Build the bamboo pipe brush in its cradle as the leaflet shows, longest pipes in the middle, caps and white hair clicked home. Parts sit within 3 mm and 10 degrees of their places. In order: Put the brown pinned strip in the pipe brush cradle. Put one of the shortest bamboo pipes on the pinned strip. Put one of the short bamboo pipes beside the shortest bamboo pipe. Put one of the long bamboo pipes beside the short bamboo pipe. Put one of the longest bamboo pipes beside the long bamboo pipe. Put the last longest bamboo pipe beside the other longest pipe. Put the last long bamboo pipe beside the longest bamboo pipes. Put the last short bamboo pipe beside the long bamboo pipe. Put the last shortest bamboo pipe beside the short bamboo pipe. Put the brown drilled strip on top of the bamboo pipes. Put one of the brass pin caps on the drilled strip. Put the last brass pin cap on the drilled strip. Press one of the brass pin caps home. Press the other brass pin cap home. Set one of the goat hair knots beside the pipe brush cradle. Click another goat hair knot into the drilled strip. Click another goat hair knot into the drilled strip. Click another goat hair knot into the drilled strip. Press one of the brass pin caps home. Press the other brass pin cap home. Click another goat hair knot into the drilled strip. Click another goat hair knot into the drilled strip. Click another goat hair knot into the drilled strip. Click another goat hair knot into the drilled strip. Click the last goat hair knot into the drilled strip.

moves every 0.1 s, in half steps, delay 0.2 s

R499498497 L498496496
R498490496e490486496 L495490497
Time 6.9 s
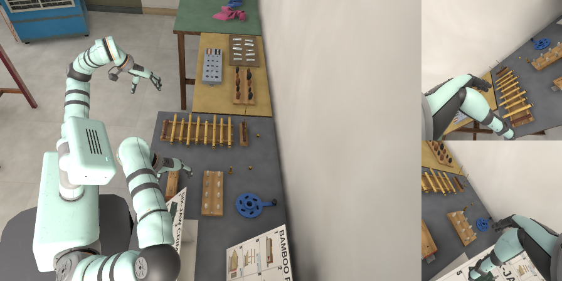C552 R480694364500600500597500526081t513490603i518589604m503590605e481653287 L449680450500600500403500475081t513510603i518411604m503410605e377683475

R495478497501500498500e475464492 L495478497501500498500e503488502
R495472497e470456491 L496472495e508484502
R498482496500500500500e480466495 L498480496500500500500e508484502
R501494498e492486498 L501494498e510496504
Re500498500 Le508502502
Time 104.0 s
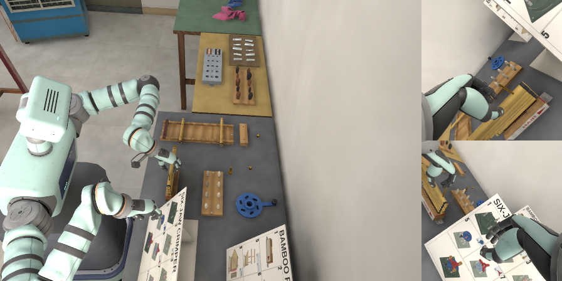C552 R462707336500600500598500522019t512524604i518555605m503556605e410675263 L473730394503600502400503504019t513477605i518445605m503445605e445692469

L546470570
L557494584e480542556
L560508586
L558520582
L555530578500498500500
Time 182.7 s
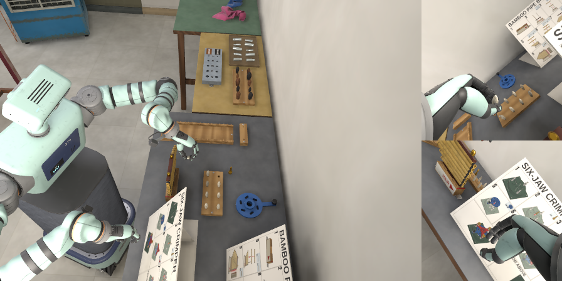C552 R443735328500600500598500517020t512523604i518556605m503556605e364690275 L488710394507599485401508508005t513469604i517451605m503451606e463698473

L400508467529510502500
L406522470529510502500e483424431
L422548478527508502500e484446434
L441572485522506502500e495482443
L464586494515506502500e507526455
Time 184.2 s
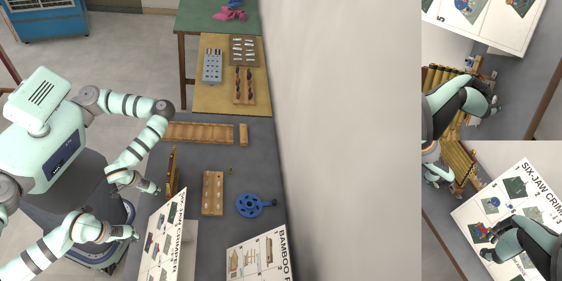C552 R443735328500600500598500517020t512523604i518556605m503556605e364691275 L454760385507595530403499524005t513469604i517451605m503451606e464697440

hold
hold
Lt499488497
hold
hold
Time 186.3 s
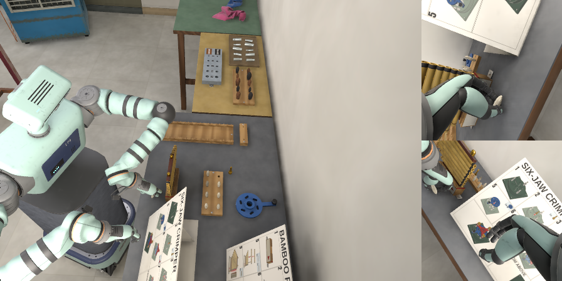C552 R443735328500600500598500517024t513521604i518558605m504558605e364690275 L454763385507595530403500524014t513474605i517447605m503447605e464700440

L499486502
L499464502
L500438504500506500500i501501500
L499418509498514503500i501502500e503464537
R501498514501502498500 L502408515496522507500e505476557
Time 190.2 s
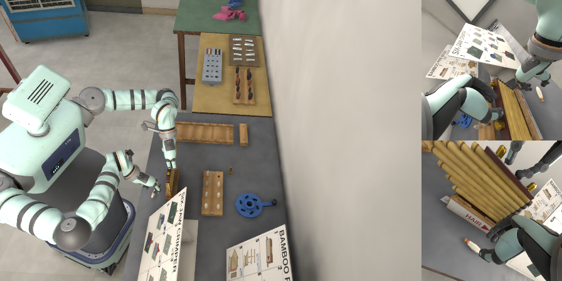C552 R454752384501600503596500473024t513521604i518558605m504558605e416694318 L473723396498600505469495595021t513478604i518446605m503443606e461717478

R501512503502498501500 Li500492501
R501526503
R501534503500496500500
R502534501 Li501492502
R500528500
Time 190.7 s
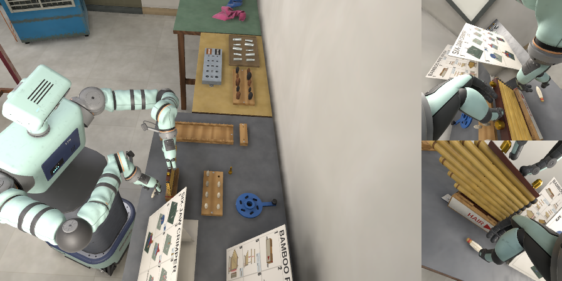C552 R454755385501600504596500474024t513521604i518558605m504558605e416697318 L473723396498600505469495595021t513478604i518445605m503443606e461717478

R498520499 Li501491502
R498510499
hold
hold
hold
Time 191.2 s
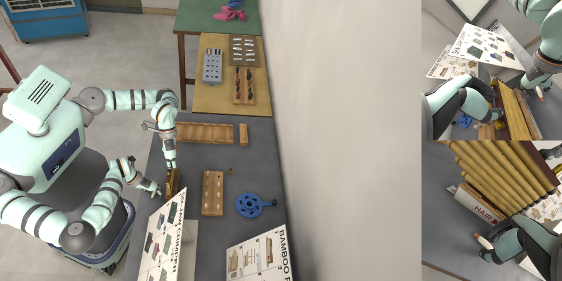C552 R454763385501600503597500475024t513521604i518558605m504558605e416702318 L473723396498600505469495595021t513478604i518445605m503443606e461717478

Rt500505500i500495500m500496500 Li500491502
hold
Ri500495500m500496500
Rt500504500i500494500m500496500 Li501490502
Ri500495500m500496500
Rt500503500i500494500m500496500
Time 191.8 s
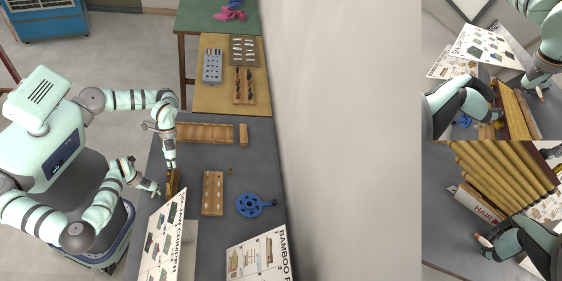C552 R454763385501600503597500475015t513525604i518553605m504554605e416702318 L473723396498600505469495595021t513478604i517445605m503443606e461717478

Rt500503500i500494500m500496500
Rt500499500i500499499m500496500
Rm500495500
Ri500500499m500495500
Rm499497500
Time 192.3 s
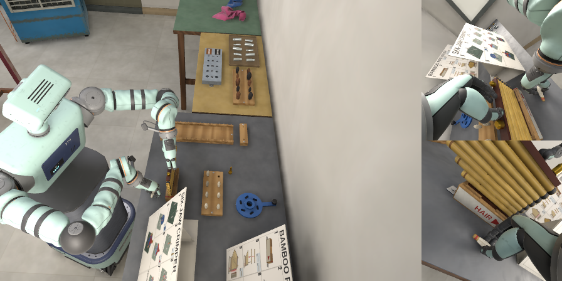C552 R454763385501600503597500475009t513526605i518548606m504548605e416702318 L473723396498600505469495595021t513478604i518444605m503443606e461717478

Rt500506498i500497499m500500499 Li501489502
Rt500511497i499495498m500500498
Rt500507498i499497499m500500499
R499488497t500506499i500497499m500498499
R500466496t500507499i500495499m500497499
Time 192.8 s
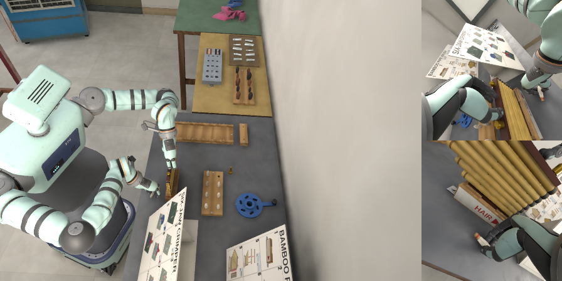C552 R454763385501600503597500475007t513528604i518547605m504547605e416702318 L473723396498600505469495595021t513478604i518444605m503443606e461717478

R502448482t500507498
R507436458t501508498i499494498
R511438444500498496500t501509498i499494498m500496499
R513448445500494484500t501509497i500493497m500496498 Li501489502
R513466456499492476500t501510497
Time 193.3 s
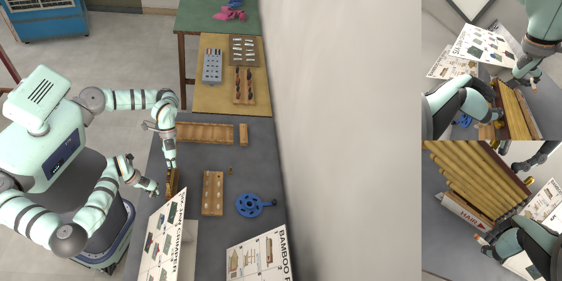C552 R455753381501600503597500475006t513528604i518547605m503547605e414695313 L473723397498600505469495595022t513478604i518444605m503443606e461717478

R513486475497490470500t501512496i500492497m501496498
R512496488499490467500
R511500490499490467500
R509502489499490467500
R509502489499490467500
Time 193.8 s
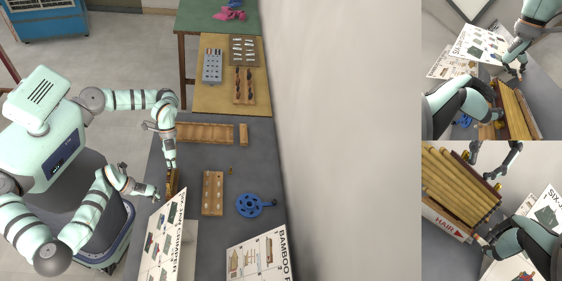C552 R459745371524597504596477483005t513528604i518546605m504546605e407696302 L473723397498600505469495595022t513478604i518444605m503443606e461717478

R511502490499490467500
R511502490498488466500
R515506491499490467500
R526516492501492472500e491528492
R531522495500494481500
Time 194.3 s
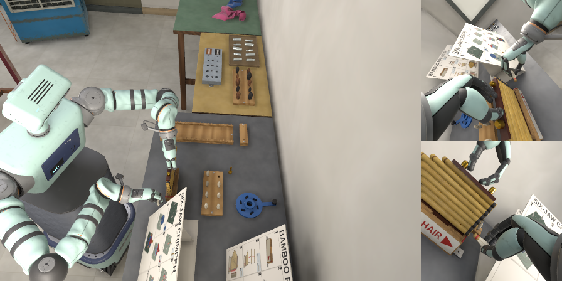C552 R464745368555583506584445494005t513528604i518546605m504546605e402706296 L473723397498600505469495595022t513478604i518444605m503443606e461717478

R531522500499496490500
R522516502
R510508499
R501500498
hold
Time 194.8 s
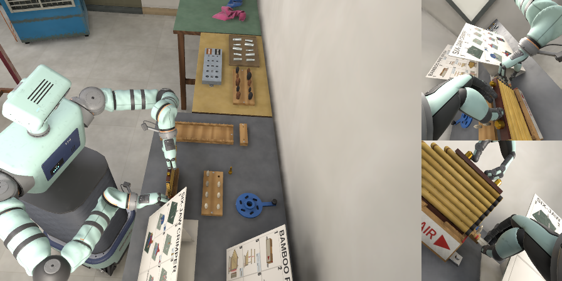C552 R471750368564576508577436497005t513528604i518546605m504546605e402712297 L473723396498600505469495595022t513478604i518444605m503443606e461717478

Li500489502
R500500500
R503500502
R502500504 Li501489502
R501500505
R500500507
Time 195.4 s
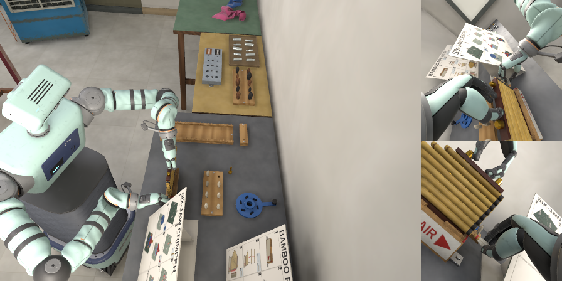C552 R471751368564576508577436497005t513528604i518546605m504546605e402712297 L473723396498600505469495595022t513478604i517444606m503443606e461717478

R500498507
R499496509496502500500
R498496511491506499500
R498496511490506501500
Rt502512496
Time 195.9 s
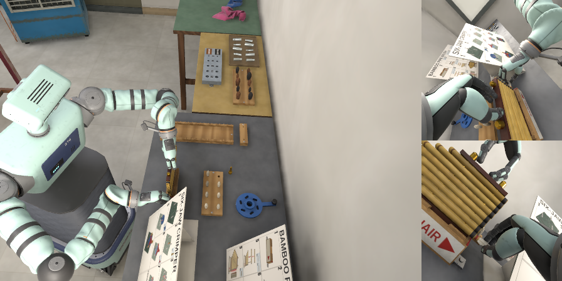C552 R471750370564576505576436498005t513528604i518546605m504546605e403713299 L473723396498600505469495595021t513478604i518444606m503443606e461717478

Li501489501
hold
hold
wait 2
R499500497
Re502494501
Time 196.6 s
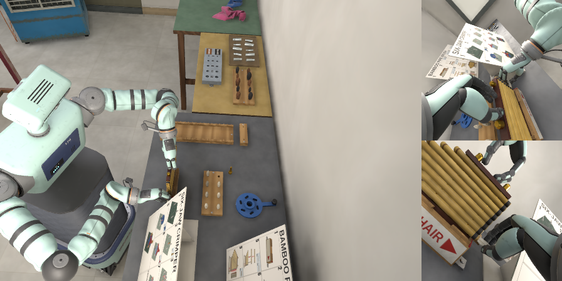C552 R471750371564577501577436498005t513528604i518546605m504546605e405714301 L473723396498600505469495595022t513478604i518444605m503443606e461717478

hold
hold
R499498502498502499500t503515495i499490496m500494497
R498498503496504500500t504523490i498485493m500491496
R499498506495504501500t504528487i498482491m500490495
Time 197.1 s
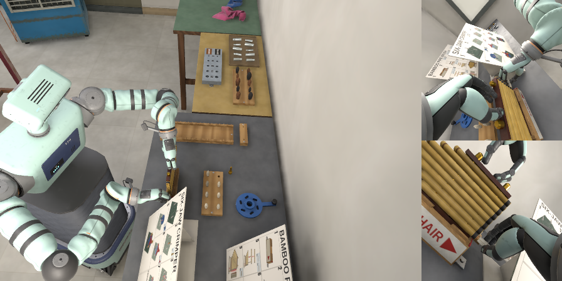C552 R471751371564577501577436498005t513528604i518546605m504546605e405713301 L473723396498600505469495595022t513478604i518444605m503443606e461717478

R499498509
R499498509t502521489i500487493
R499498509t502514494i500490496m500499500
R501498510t500494503i500505502m499503503
R501500510t500497503m499502503
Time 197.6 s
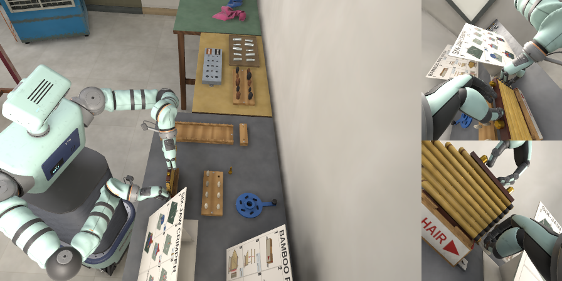C552 R471750373564577497577436498000t513538601i518542604m504540602e407714303 L473723396498600505469495595022t513478604i518444605m503443606e461717478

R500500507t500497502i499502501m500503502
Rt501509497i500493498m500499500
Rt502520490i499485493m501495497 Li502489502
Rt503526486i499481490m501492496
Rt503522489i498485492m500494497
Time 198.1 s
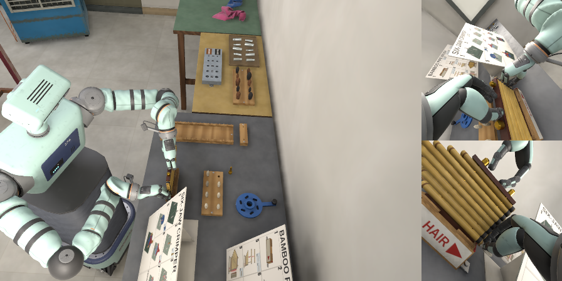C552 R471750374564577498577436498000t513536603i518544605m504541604e408715305 L473723396498600505469495595021t513478604i518444605m503443606e461717478

Rt502516492i497489494m499496498
Rt502515493m499497498 Li501488502
R502500497t502510495i499491496m500498499
R502500492t503511495i499490496
R502498489t503513494i499489495 Li501488502
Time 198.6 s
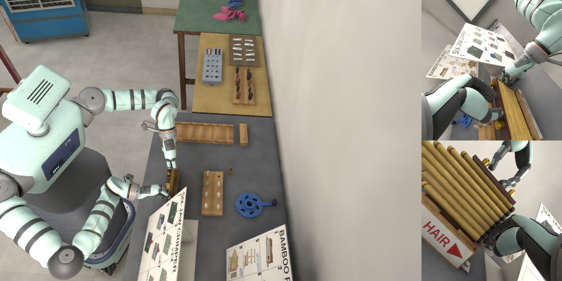C552 R471750374564577498577436498000t512539602i517543604m504539603e408716305 L473723396498600505469495595021t513478604i518444605m503443606e461717478

R502498489t502509496i500491496m501498499
R501500491t502505498i500493497m501499500 Li501489502
R500500496t502506498
Rt502508497i499492496
Ri499492497
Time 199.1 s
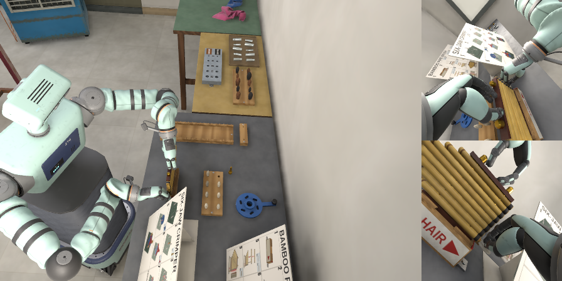C552 R471750373564577498577436499000t513538602i518543605m504540604e407715303 L473723397498600505469495595022t513478604i518443605m503443606e461717478

Rt501507497i499493497 Li501489502
R501500503t501508497i499492497m500498499
R500500504t501504499i500494498m500499500e505496508
R501500505t501501500i500496499m499500500 Li501489502
R501498505
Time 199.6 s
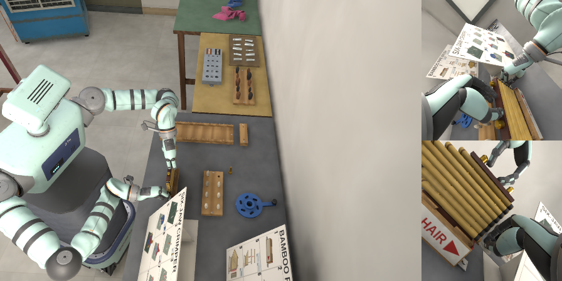C552 R471750373564577497577436498000t512538603i517544605m504540604e407715303 L473723397498600505469495595022t513478604i518444605m503443606e461717478

Rt501503499i499495498
hold
R500500500
hold
hold
Rt501499500i500499499m500504501
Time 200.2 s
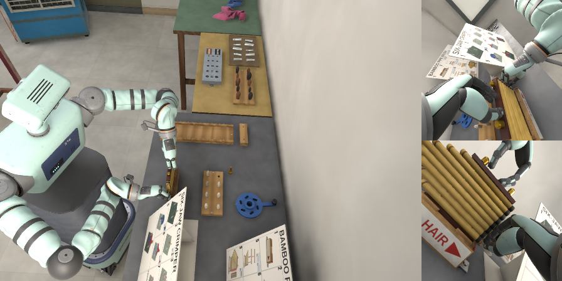C552 R471750374564577498577436498000t512537603i517544605m503539604e407715304 L473723396498600505469495595022t513478604i518444606m503443606e461717478

Rt500491501i500507500m500509501
Rt500486501i500513501m500512501
Rt500487501i500512500m500515502
Ri500511500m500515502
Ri501508499m500509501 Li501489501
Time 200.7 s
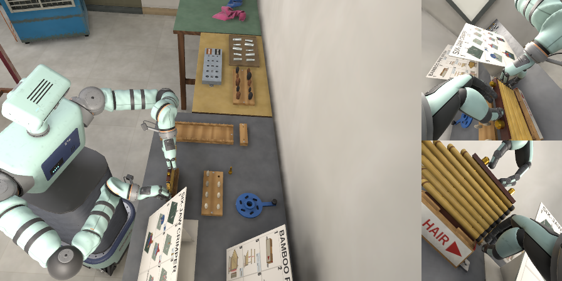C552 R471751374564577498577436498007t513528604i517550605m503546603e407715304 L473723396498600505469495595022t513478604i518444606m503443606e461717478

Rm500502500
Ri501503500 L498514499
hold
Ri500500501
hold
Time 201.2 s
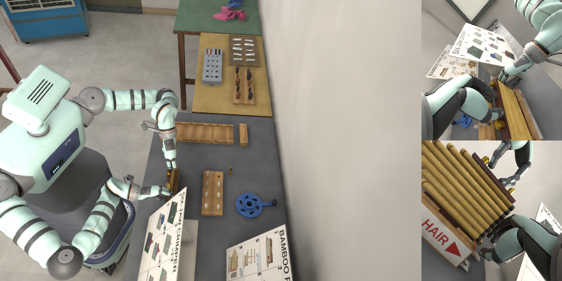C552 R471751374564577498577436498023t513523604i518559605m503557605e407715304 L473723396498600505469495595021t513478604i518444605m503443606e461717478

Ri500498500
Ri500498500
hold
Ri501498500
hold
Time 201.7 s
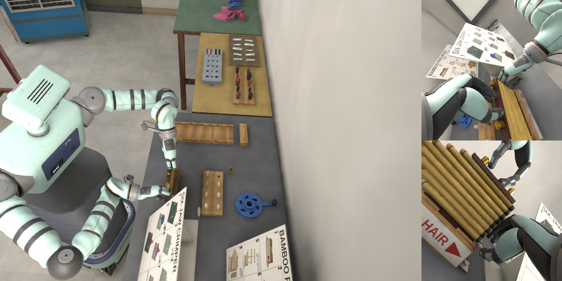C552 R471750374564577498577436498022t513522604i518558605m503556605e407715304 L473723396498600505469495595022t513478604i518444605m503443606e461717478

hold
R500500496503498499500 Li502489502
R501502491507496500500
R502504489507494500500i500499500
R502504489507494500500i499500500 Li501489502
R501502491507496500500
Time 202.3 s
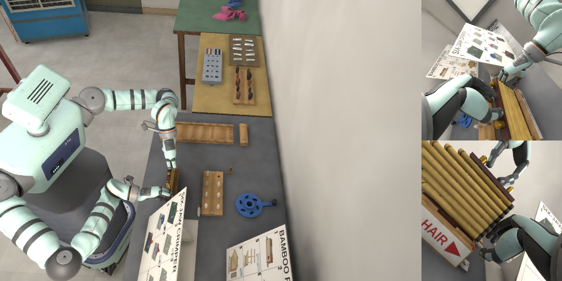C552 R471751373564577501577436498021t513522604i518556605m503556605e406714303 L473723396498600505469495595022t513478604i518444605m503443606e461717478

R501500491507496500500
hold
hold
Li500490502
hold
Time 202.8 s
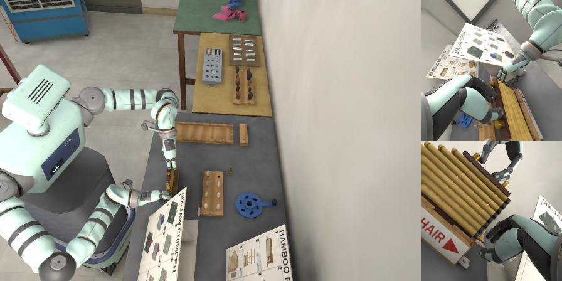C552 R472752371564576508577436497021t513522604i518556605m503556605e404714299 L473723396498600505469495595022t513478604i518443605m503443606e461717478

Rt500502500i500498500m500498500
Rt500504500i500495500m500495500
Rt500504500
Rt500504500i500495500m500495500 Li501490502
Rt500504500i500495500m500495500
Rt500504500i500495500m500495500
Rt500504500i500495500m500495500
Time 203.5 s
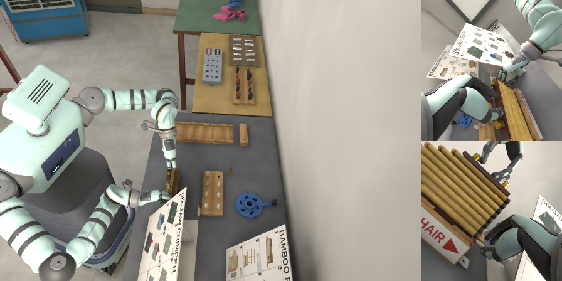C552 R472752371564576508577436497013t513526604i517551605m503552605e404714299 L473723396498600505469495595022t513478604i517444606m503443606e461717478

Rt500504500i500495500m500495500 Li501490501
Rt500504500i500495500m500495500
Rt500504500
Rt500504500
Rt500502500i500497499
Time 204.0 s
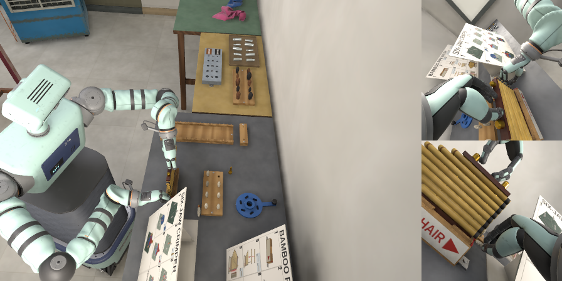C552 R472752371564576508577436497000t513532604i518544606m503544605e404714299 L473723396498600505469495595022t513478604i518444606m503443606e461717478

Rt500508497i499493497m501497498
Rt502518492i499487494m501494497
Rt501511496i499492497m500496499
Rt501503499i501497499m500499500
R499500497t501501499i501497499
hold
R500498500i500498499
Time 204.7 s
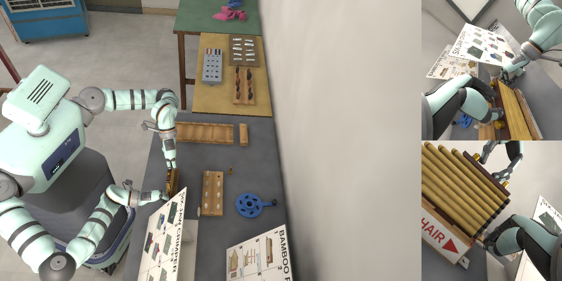C552 R472752371564576508577436497000t512535604i518542605m504540605e404714299 L473723396498600505469495595022t513478604i518444605m503443606e461717478

R500498504
R499498509
R500498512
R500498512
R501498510 Li501491501
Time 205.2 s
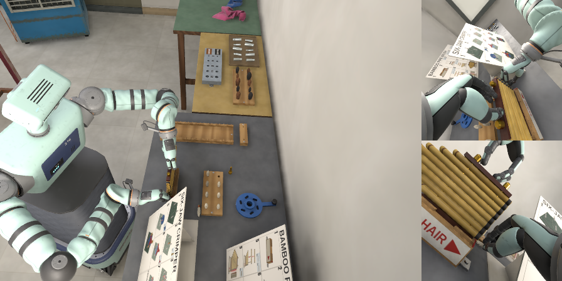C552 R472752372564576508577436497000t512534604i518542605m504540605e404714300 L473723396498600505469495595022t513478604i518444605m503443606e461717478

Re506496506
R499500502
Li501491502
hold
hold
R499498497i499497499
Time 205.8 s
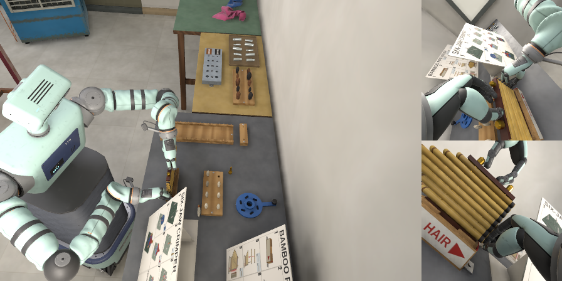C552 R472752374564576508577436497000t512534604i518542605m504540605e406715302 L473723396498600505469495595022t513478604i518444605m503443606e461717478

R500498493t501504499
R499498490
R499498490
R500498493
Rt500503499i500497499
hold
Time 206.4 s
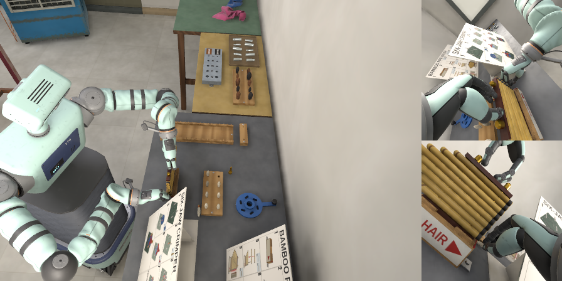C552 R472752372564576508577436497000t512534604i517542605m504540605e405714301 L473723396498600505469495595022t513478604i518444605m503443606e461717478

hold
R501498503
R500498504 Li500491502
R499498506
R500498504
R501500503
hold
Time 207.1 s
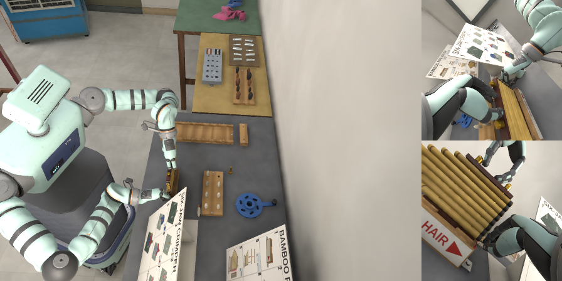C552 R472752373564576508577436497000t512534604i518542605m504540605e405715301 L473723396498600505469495595022t513478604i518444605m503443606e461717478

hold
Li501491502
hold
Rt500499500i500501500m500504500
Rt500493500i501511501m500511501 Li501491502
Rt500489501i501513501m500515502
Ri500513501m500512501
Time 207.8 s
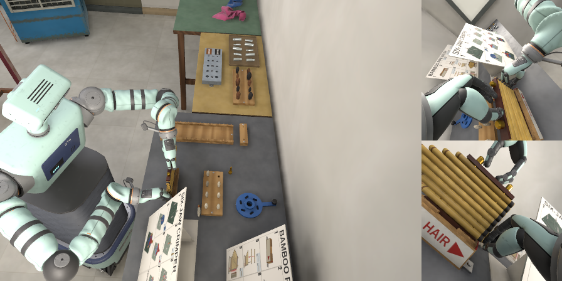C552 R472752374564576508577436497000t512534604i518543605m504542604e405715301 L473723396498600505469495595022t513478604i518444606m503443606e461717478

Ri499507500
Ri499503499
Li501491501
hold
hold
hold
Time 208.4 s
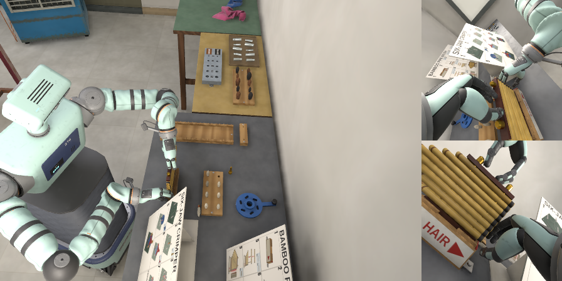C552 R472752374564576508577436497020t512523605i518556605m504556606e405715301 L473723396498600505469495595022t513478604i518444606m503443606e461717478

hold
R499498490
R498498480
hold
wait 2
Rt500507500i500495500m500494500
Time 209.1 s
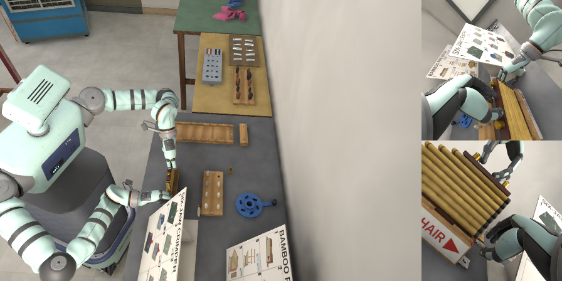C552 R472752371564576508577436497020t512523605i518556605m504556606e404714299 L473723396498600505469495595022t513478604i518444605m503443606e461717478

hold
Rt500507500i500495500m500494500
Rt500506500i500495500m500494500
Rt500506500i500495500m500494500
Rt500506500i500495500m500494500
Ri500494500m500495499
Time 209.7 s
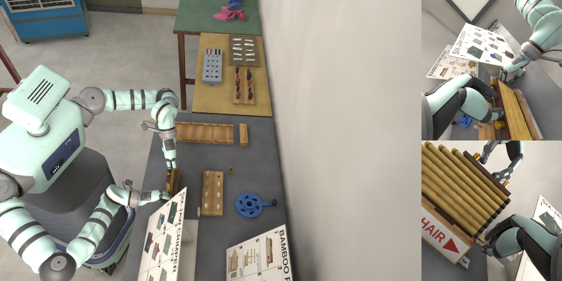C552 R472752371564576508577436497008t512530605i518551605m504550606e404714299 L473723396498600505469495595022t513478604i518444605m503443606e461717478

Rt500503499i500494500
Rt501506498i500497499m500498499
Rt501512496i499493497m500496498
Ri499493496m500495498
Rt501504499i500499499m500498500
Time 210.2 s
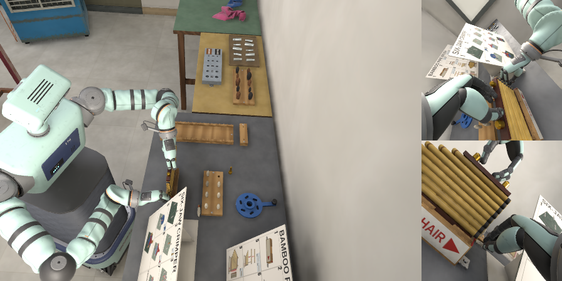C552 R472752371564576508577436497000t512536605i518545606m504543605e404714300 L473723396498600505469495595022t513478604i518444605m503443606e461717478

Rt501502499i500500499m500499500
Rt501503499
Ri500497499
Rt501504499m500498499 Li500491502
hold
R499498497
hold
Rm500499499 Li501491501
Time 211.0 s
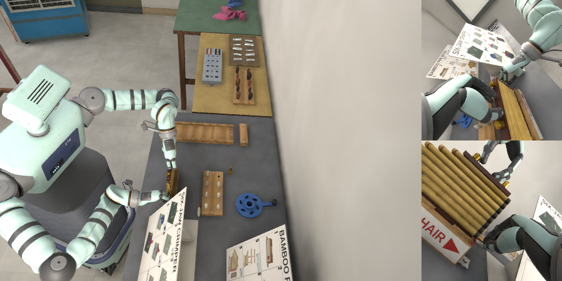C552 R472752371564576508577436497000t512537605i518545606m503542606e404714299 L473723396498600505469495595022t513478604i517444606m503443606e461717478

R501498503e503494502
R501498505e506496506
R501498510e506500509
R499498513
R499498513
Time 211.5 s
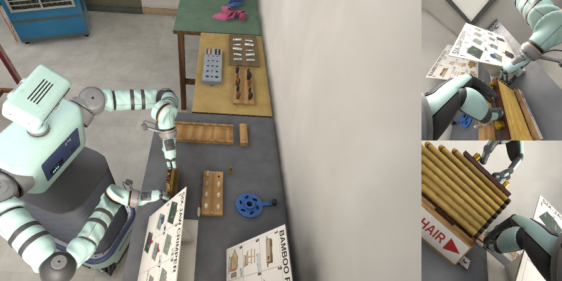C552 R472752372564576508577436497000t512537605i518545606m503542605e404714300 L473723396498600505469495595022t513478604i518444605m503443606e461717478

R499498509
R500498504
hold
hold
Li501491502
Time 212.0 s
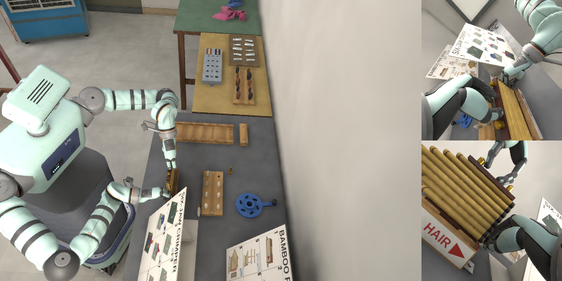C552 R472752374564576508577436497000t512537605i518545606m503542605e406715302 L473723396498600505469495595022t513478604i518444605m503443606e461717478

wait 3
R499498497
R500498493
R499498490
R499498490 Li501491502
R500498493
hold
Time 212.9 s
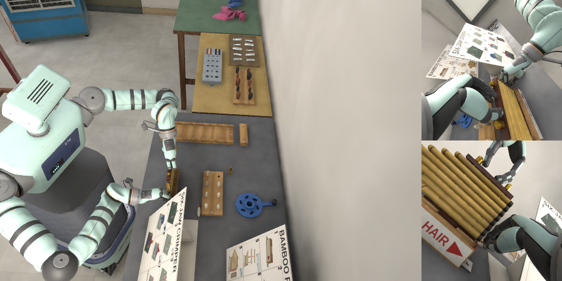C552 R472752373564576508577436497000t512537605i518545606m503542605e405714301 L473723396498600505469495595022t513478604i518444605m503443606e461717478

hold
hold
hold
hold
Li500492502
hold
hold
Ri500498499
hold
Li501491502
Ri499497499
Rm500498499
hold
Li501491501
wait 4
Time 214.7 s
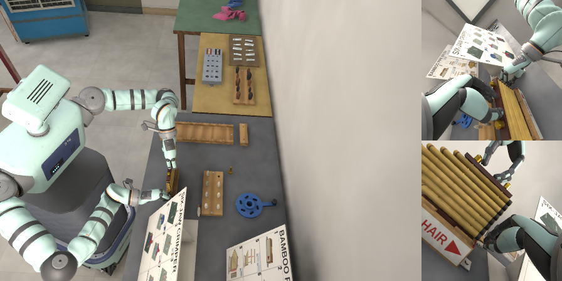C552 R472752372564576508577436497000t512537605i518545606m503542605e404714300 L473723396498600505469495595022t513478604i518444605m503443606e461717478

hold
hold
Li501491501
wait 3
Ri500498499
hold
Rt500503498
Ri500497499
Rt500504498
Rt501503499 Li500492502
Rt500499500i500501500m500502500
Rt500491500i500507500m500508500
Rt500487500i500511500m500510500
Rt501487500m500512500
hold
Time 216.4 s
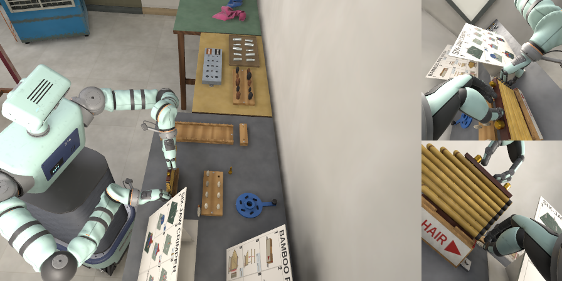C552 R472752372564576508577436497001t512533604i518548605m503546605e404714300 L473723396498600505469495595022t513478604i517444605m503443606e461717478

hold
hold
R498496499 L500510500i501492502
R485482498 L500490500
R469464493e492480483 L503468502503498502500
R455450477e478466468 L520456510495492509500i500499500
